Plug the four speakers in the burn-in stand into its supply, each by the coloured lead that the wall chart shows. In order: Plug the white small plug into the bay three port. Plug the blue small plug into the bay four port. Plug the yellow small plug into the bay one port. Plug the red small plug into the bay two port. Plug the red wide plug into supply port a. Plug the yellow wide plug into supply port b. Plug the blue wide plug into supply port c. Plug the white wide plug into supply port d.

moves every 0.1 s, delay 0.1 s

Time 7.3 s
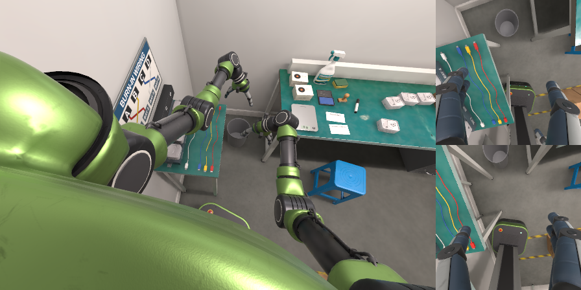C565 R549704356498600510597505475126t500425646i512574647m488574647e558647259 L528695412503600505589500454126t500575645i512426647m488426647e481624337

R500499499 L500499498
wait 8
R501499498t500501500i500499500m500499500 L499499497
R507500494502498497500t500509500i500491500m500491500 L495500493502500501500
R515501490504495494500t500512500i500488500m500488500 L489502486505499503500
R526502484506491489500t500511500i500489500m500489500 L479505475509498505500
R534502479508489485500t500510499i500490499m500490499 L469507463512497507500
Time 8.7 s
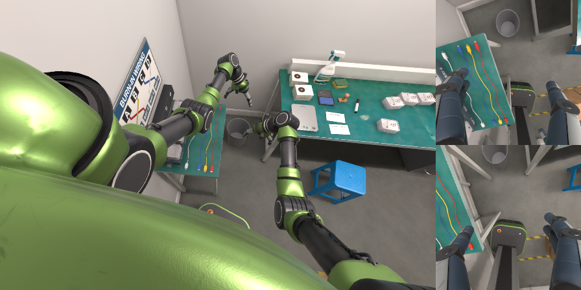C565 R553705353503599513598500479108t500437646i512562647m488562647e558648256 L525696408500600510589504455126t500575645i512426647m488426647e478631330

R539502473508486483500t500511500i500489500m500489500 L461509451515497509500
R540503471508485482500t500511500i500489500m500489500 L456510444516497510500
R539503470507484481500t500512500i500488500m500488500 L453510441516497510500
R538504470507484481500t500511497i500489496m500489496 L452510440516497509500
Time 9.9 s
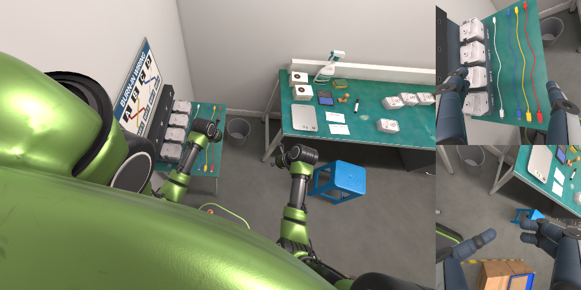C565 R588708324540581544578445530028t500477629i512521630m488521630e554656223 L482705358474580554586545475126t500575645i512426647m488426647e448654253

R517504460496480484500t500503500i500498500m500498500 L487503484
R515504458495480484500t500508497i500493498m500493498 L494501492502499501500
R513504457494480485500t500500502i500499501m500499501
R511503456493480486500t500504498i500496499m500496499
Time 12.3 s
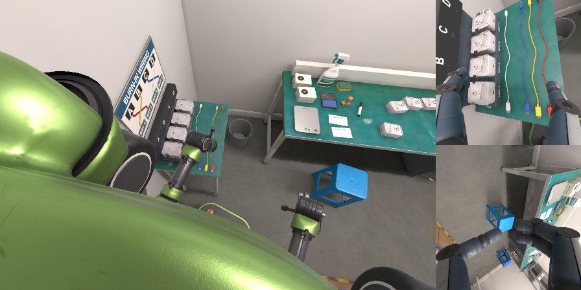C565 R596711276537579549505446584019t500482630i512518630m488518630e536648187 L479706354472577557585548478126t500575645i512426647m488426647e445652248

B509483533
B510481539
B511478545
B512476549
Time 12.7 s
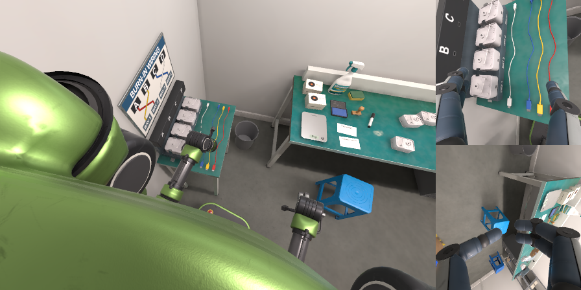C565 R596712276537579549505446584019t500482630i512518630m488518630e537648188 L479706354472577557585548478126t500575645i512426647m488426647e445652247

B513473554
B515471559
B517469563
B518468567
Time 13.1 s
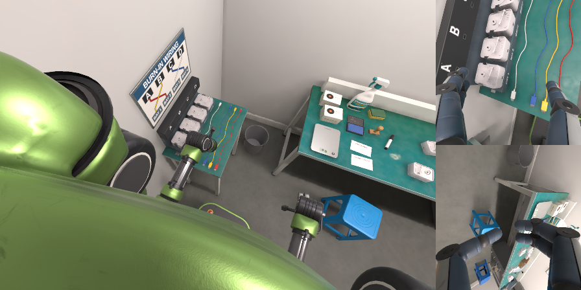C565 R596711276537579549505446584019t500482630i512518630m488518630e537648188 L479706354472577557585548478126t500575645i512426647m488426647e446652248

B518466571
B519464574
B521462577
B522461580
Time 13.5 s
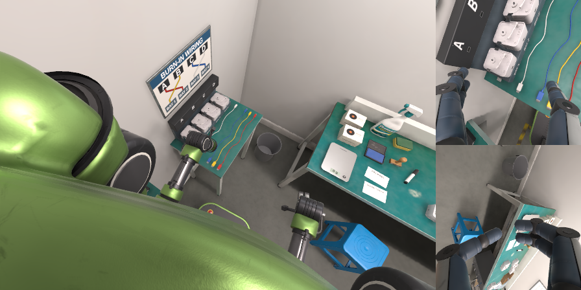C565 R596711276537579549505446584019t500482630i512518630m488518630e537648188 L479706354472577557585548478126t500575645i512426647m488426647e446652248

B522460583
B523459586
B524457588
B524457589
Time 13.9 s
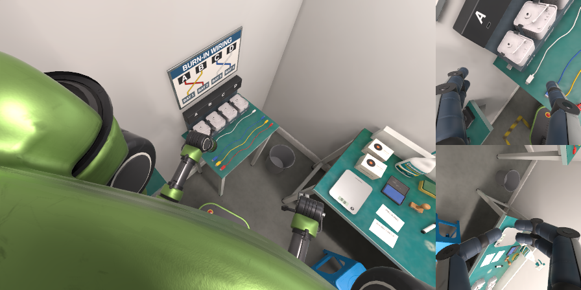C565 R596711276537579549505446584019t500482630i512518630m488518630e537648188 L479706354472577557585548478126t500575645i512426647m488426647e445652248

B524457589
B524457590
B525456590
B525456591
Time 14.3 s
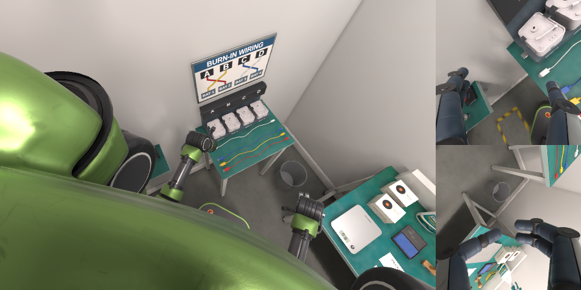C565 R596712276537579549505446584019t500482630i512518630m488518630e537648188 L479706354472577557585548478126t500575645i512426647m488426647e445652248

B525456590
B524457589
B524458588
B523458587
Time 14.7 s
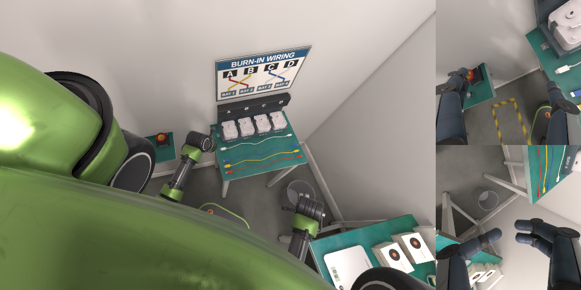C565 R596712276537579549505446584019t500482630i512518630m488518630e536648188 L479705354472577557585548478126t500575645i512426647m488426647e445652248

B522459585
B522460582
B522462580
B521463577
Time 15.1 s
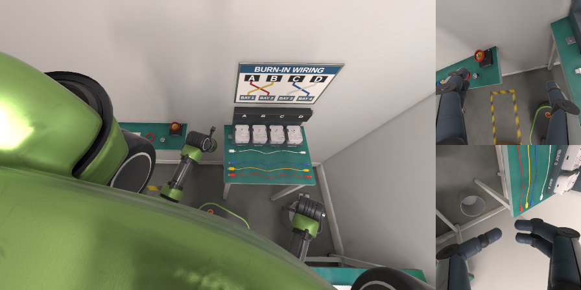C565 R596712276537579549505446584019t500482630i512518630m488518630e537648188 L479705354472577557585548478126t500575645i512426647m488426647e445652248

B519464574
B518466570
B517468566
B516470561
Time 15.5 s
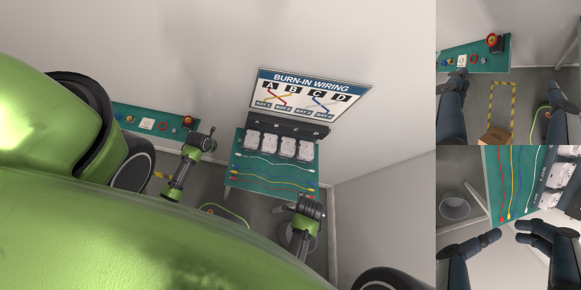C565 R596712276537579549505446584019t500482630i512518630m488518630e536648188 L479706354472577557585548478126t500575645i512426647m488426647e445652248

B515472557
B513474553
B512476548
B511479543
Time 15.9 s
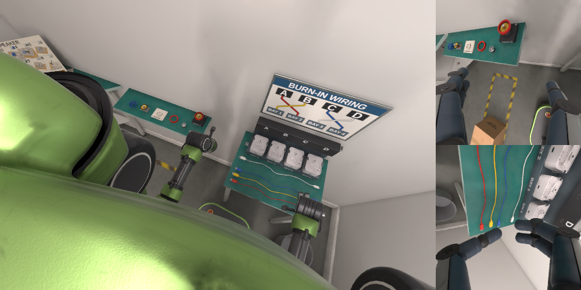C565 R596712276537579549505446584019t500482630i512518630m488518630e536648188 L479706354472577557585548478126t500575645i512426647m488426647e445652247

B510482537
B507484532
B506486526
B505489521
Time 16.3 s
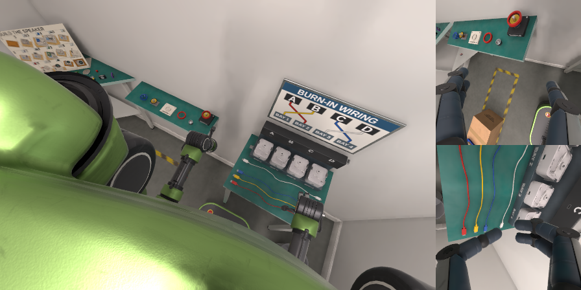C565 R596712276537579548505446584019t500482630i512518630m488518630e536648187 L479706354472577557585548478126t500575645i512426647m488426647e445652247

B504493515
L499500500 B502496510
hold
hold
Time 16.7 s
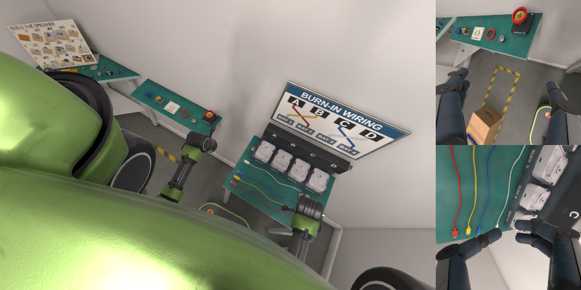C565 R596712276537579549505446584019t500482630i512518630m488518630e536648188 L479706354472577557585548478126t500575645i512426647m488426647e445652247

hold
hold
hold
R501500500
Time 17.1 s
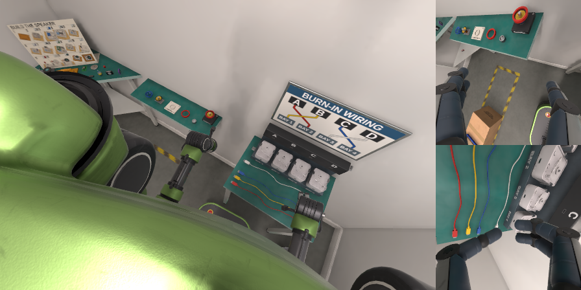C565 R596712276537579549505446584019t500482630i512518630m488518630e537648188 L479706354472577557585548478126t500575645i512426647m488426647e445652247

R505503500502502498500
R510506500505504497500
R519512500510509494500
R529518500513512492500
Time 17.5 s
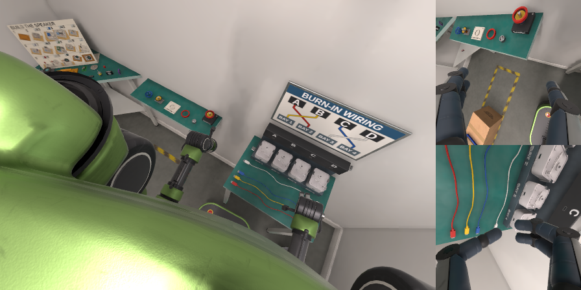C565 R600714276543574551507440580019t500482630i512518630m488518630e536648188 L479706354472577557585548478126t500575645i512426647m488426647e445652247

R539523501513516493500
R546526501511518496500
R549527502506519503500
R548526503500518509500
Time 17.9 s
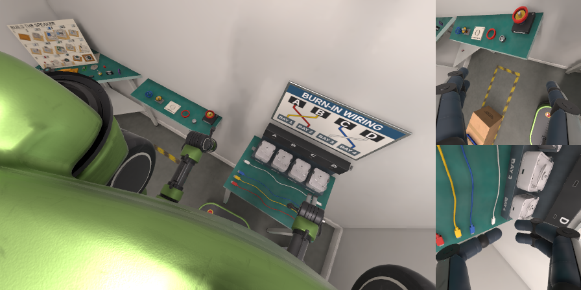C565 R613721277555567551518432571019t500482630i512518630m488518630e534651196 L479706354472577557585548478126t500575645i512426647m488426647e445652247

R543522503495515515500
R536518503491513519500
R530514503490511521500
R526513502489509521500
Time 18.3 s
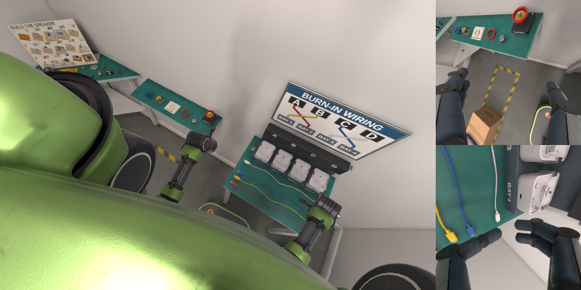C565 R626729277548580537541442571019t500482630i512518630m488518630e544655212 L479706354472577557585548478126t500575645i512426647m488426647e445652247

R523514502488508522500
R520515502488508522500
R518516502488507522500
R517516502488507522500
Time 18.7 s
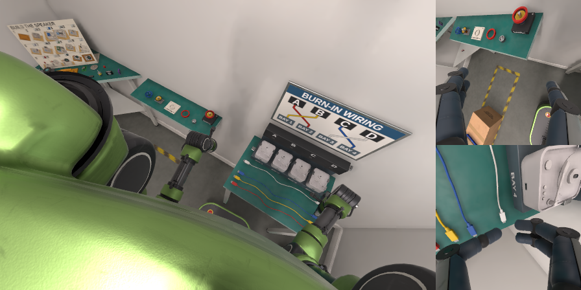C565 R632734278529593522559464572019t500482630i512518630m488518630e561656226 L479706354472577557585548478126t500575645i512426647m488426647e445652247

R516516501488507522500
R515515501489507521500
R512512501491506517500
R509508500493504512500
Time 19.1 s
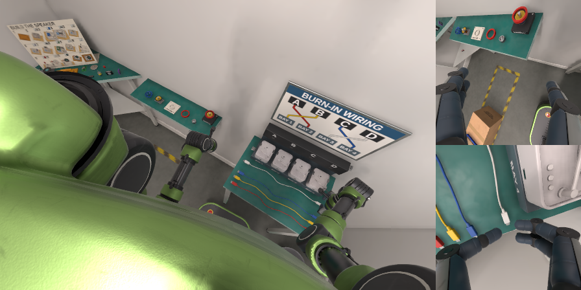C565 R637740278508599508570489570019t500482630i512518630m488518630e580650239 L479706354472577557585548478126t500575645i512426647m488426647e445652247

R504504500496502507500
R502502499498501504500
R500500499
hold
